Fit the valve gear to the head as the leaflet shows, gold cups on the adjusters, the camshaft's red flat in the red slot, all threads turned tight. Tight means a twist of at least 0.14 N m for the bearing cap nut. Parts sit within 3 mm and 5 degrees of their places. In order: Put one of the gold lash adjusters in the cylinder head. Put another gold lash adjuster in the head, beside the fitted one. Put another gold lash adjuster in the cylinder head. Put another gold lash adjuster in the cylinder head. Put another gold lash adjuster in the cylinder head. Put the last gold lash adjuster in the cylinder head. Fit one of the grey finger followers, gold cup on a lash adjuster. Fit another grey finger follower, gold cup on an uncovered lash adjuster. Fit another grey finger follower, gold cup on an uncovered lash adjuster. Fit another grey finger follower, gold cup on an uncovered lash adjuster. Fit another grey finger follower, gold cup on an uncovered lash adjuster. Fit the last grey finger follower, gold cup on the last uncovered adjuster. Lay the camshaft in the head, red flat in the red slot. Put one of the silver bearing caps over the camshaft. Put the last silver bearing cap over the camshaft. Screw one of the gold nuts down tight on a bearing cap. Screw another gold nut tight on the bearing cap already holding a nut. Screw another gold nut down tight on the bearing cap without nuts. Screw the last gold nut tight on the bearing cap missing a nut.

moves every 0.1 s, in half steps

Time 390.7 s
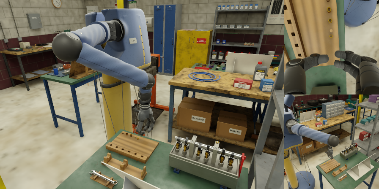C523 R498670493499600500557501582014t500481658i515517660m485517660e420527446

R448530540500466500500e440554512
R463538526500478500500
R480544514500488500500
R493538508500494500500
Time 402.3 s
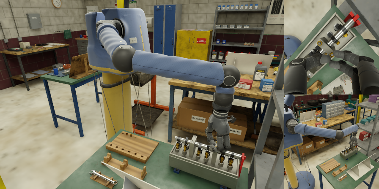C523 R581644423501600501516501401000t500486659i515514662m485504657e479541454

R499500507500544500500t500497500i500504500m500504500e508508503
Rt500495500i500505500m500505500
Ri500505499m500509501
Rt500498500i500501499m500509502
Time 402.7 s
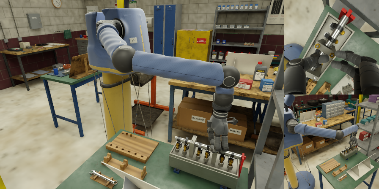C523 R581644423501600501504501400011t500481659i515519661m485510657e479541454

Ri500499499m500508503
hold
R498496505
hold
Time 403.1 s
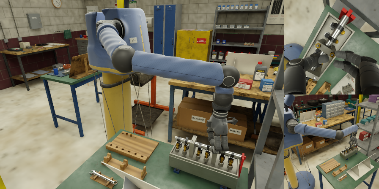C523 R581644424501600501504501400013t500481659i515518661m485516660e478541454

R498496505
hold
hold
R500496500500460500500e521482502
R501496497500418500500
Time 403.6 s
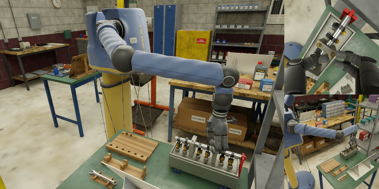C523 R581644424500600501516501401013t500481659i515518661m485516660e479540453

R503494497498404501500
R504496498498404501500
R504496498500404500500e522482505
R504494498500404500500
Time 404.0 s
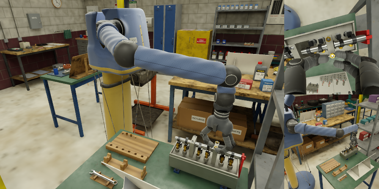C523 R582644422499600501577501437013t500481659i515518661m485516660e481535454

R504494500500404500500
R505496502500404500500
R508496503500404500500e524482509
R506496504500402500500
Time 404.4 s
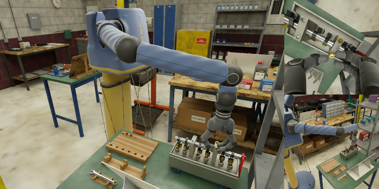C523 R583644422499600501600501504013t500481659i515518661m485516660e484530454

R506494504500400500500
R504496505500400500500e521480508
R503496507500400500500
R504494509500398500500
